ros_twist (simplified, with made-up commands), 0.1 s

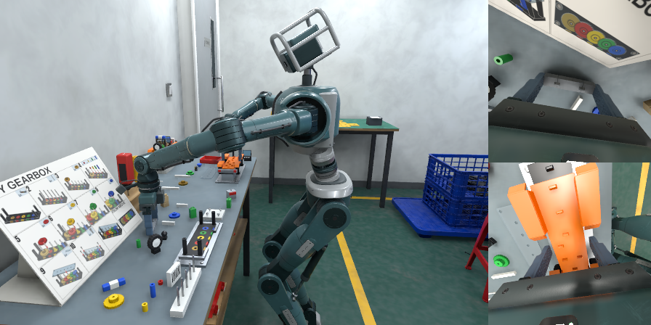R 372 -240 866, 1 0 -100, -100 -1 -1, 72. L 534 384 819, 1 0 -100, 23 -97 0, 91. Base. Camera 109 1283 1298, 12 -95 -27, -99 -13 -1

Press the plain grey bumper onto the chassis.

right_twist: {linear: {x: 0.048, y: -0.007, z: 0.159}, angular: {x: -0.01, y: 0.02, z: 0.09}}
right_gripper: {position: 0.032}
left_twist: {linear: {x: 0.000, y: 0.000, z: 0.091}, angular: {x: 0.00, y: 0.00, z: 0.00}}
left_gripper: {position: 0.081}
cmd_vel: {linear: {x: 0.000, y: 0.000}, angular: {z: 0.00}}
